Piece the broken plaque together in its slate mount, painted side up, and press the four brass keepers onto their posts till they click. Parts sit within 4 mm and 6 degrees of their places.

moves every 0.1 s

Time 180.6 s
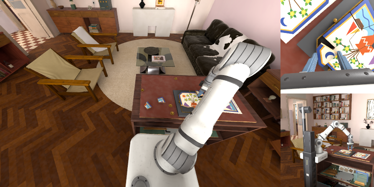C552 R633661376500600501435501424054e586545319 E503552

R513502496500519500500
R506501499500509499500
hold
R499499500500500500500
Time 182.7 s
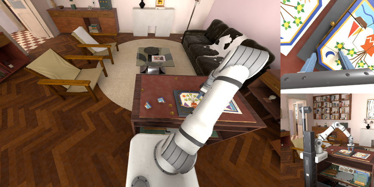C552 R635667375502600501426502433064e589548320 E503552

hold
hold
hold
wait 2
R500496500
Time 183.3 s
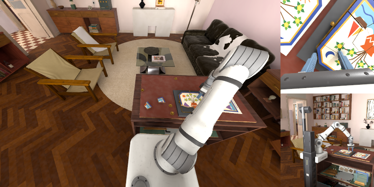C552 R635667375502600500426502433058e589548320 E503552

R500492500
R500485500
R499482500
R492484499500501500500
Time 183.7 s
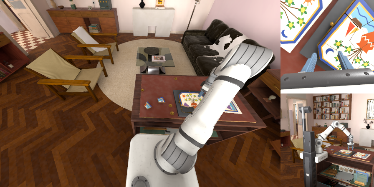C552 R635661375502600501426502433058e587546319 E503552

R483489499500503501503
R469494498500505501500
R457498497500506500500
R448500496500507500500
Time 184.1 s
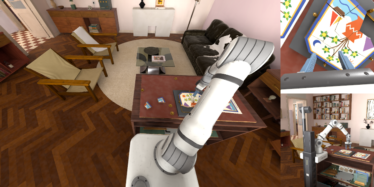C552 R620659374501600501421502438061e580540317 E503552

R445500496500508500500
R445499496500508500500
R444499496500508501500
R444500496500508501500
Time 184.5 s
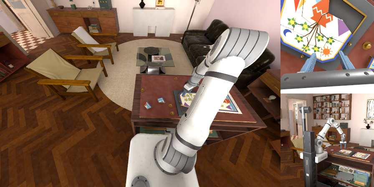C552 R597659373501600501414501448061e569534315 E503552

R444500496500508501500
R445501496500508500500
R445503496500508500500
R445506496500507501500
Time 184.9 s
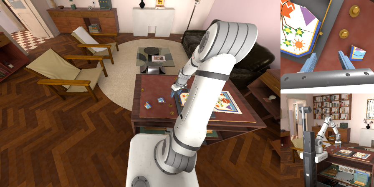C552 R573660371501600501409502459061e557530314 E503552

R445509496500507501500
R447510497500508501500
R451510497500507501500
R463507497500505501500
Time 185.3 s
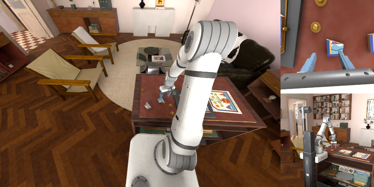C552 R552664370500600501405501468061e547530316 E503552

R476505498500504500500
R488502499
hold
hold
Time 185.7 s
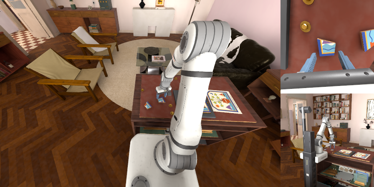C552 R547665369501600501404501471061e544530316 E503552

hold
hold
R500503500500500501500
R500507500
R501512500
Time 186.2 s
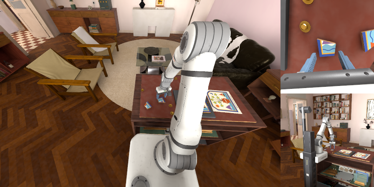C552 R547666370500600501404500471061e544531317 E503552

R500514500
R500513500
R500511500
R500508500
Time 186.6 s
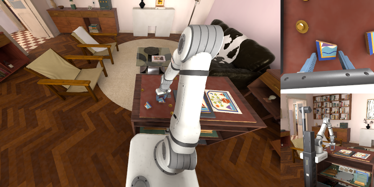C552 R548672370500600501404500470061e544534322 E503552

R500504500
R500502500
hold
R500500500500500500488
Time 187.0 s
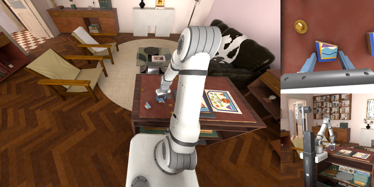C552 R548673370500600501404500470061e544534323 E503552

hold
hold
hold
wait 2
R500495500
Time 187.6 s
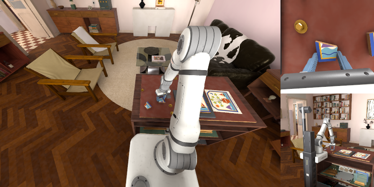C552 R548673370500600501404500470052e544534323 E503552

R500490500
R500484500
R501479499500499500500
R503477498500494500500
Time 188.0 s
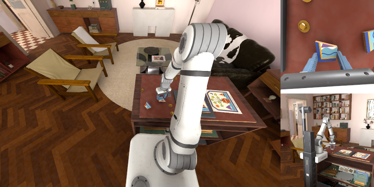C552 R548667370500600501405500470052e544531318 E503552

R506477496500488500500
R512482493500479500500
R517487490500471500500
R519494488500466500500
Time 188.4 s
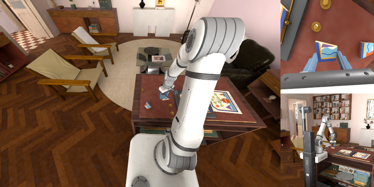C552 R552660367500600501417500444052e546527311 E503552

R520498487500465500500
R521500487500464500500
R521500487500464500500
R521500487500464500500
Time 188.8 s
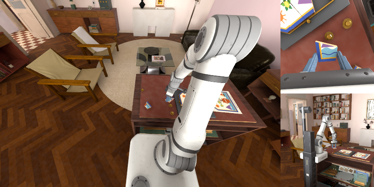C552 R561659361499600501455501411052e550525307 E503552

R521500487500463500500
R521499487500463500500
R521499488500464500500
R521500487500464500500
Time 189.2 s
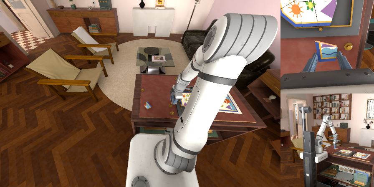C552 R570659356499600501506501400052e554524305 E503552

R521500487500464500500
R521500487500464499500
R521500487500463499500
R521501487500463500500
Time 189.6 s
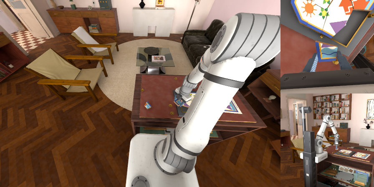C552 R579659351500600500556500417052e558524302 E503552

R521502487500464500500
R521503487500464499500
R520505487500464499500
R520506488500465500500
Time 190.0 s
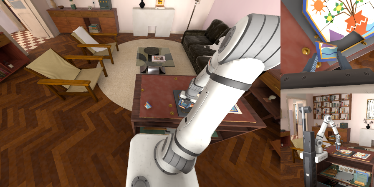C552 R587661345500600500590500456052e562524301 E503552

R519506489500467500500
R514504492501474499500
R509503494500482499500
R504501497500491500500
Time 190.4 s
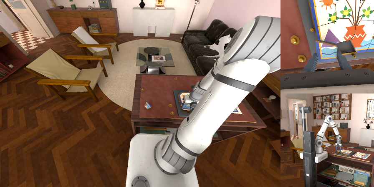C552 R593663341501600501600499493052e566525300 E503552

R502500500500497500500
hold
hold
R499502500
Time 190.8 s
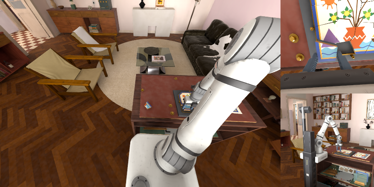C552 R594663341501600501600499495052e566525300 E503552

R499505500
R499507499
R500507499
R500506500
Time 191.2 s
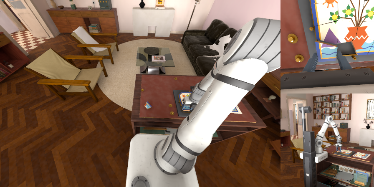C552 R594665341501600501600499495052e567526302 E503552

R500505501
R500505501
R501504500
R501504500
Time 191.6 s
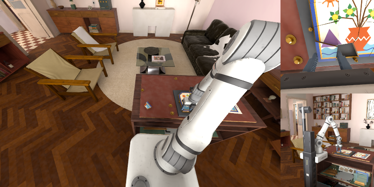C552 R594668341501600501600499495052e568527304 E503552

R500504500
R500504500
R500502500
R500501500
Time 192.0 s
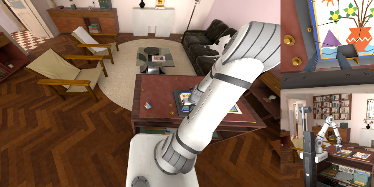C552 R594669341501600501600499495052e569528305 E503552

R500500500500500500510
R500500500500500500506
hold
hold
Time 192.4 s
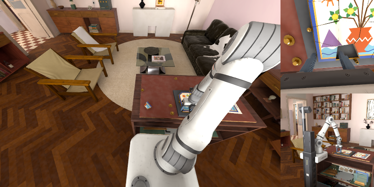C552 R594669341501600501600499495062e569528305 E503552

hold
hold
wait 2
R500495500
R500490500
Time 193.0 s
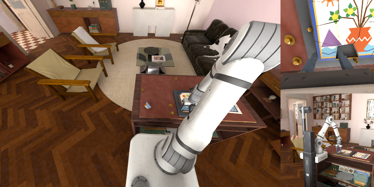C552 R594668341501600501600499495058e569528305 E503552

R500482500
R498478500
R492480501500502500500
R483486503500504500511
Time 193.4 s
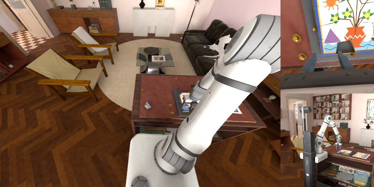C552 R592660342501600501600499493058e564524299 E503552

R470493505500507500500
R458498507500509500500
R450500508500510500500
R447500509500510500500
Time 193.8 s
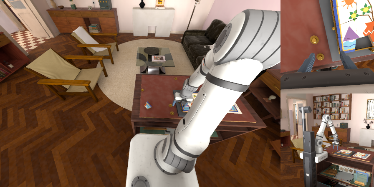C552 R574659345501600501598499480069e556522298 E503552

R446500508500511501500
R445500508500511501500
R445502509500511501500
R445504510500511501500
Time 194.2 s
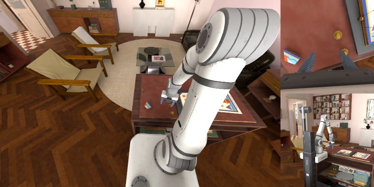C552 R551659349501600501594499465069e546521300 E503552

R446507510501511501500
R446509509501511501500
R448510508500511501500
R452510508500510501500
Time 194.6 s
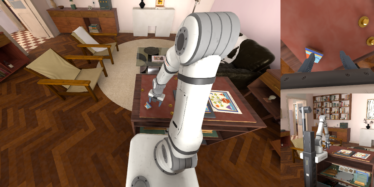C552 R529663352501600501587500451069e536524305 E503552

R463508507500508501500
R475506504500505501500
R488503503
R496501501
